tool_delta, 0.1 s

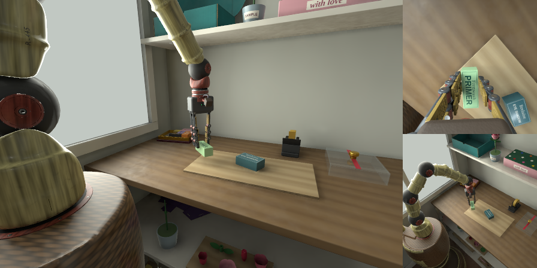R -4 238 741, 1 100 1, 92 -1 39, 36. Base. Camera 330, -1 27 96, 100 2 0

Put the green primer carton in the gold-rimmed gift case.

R556500483500500488497 B500500500
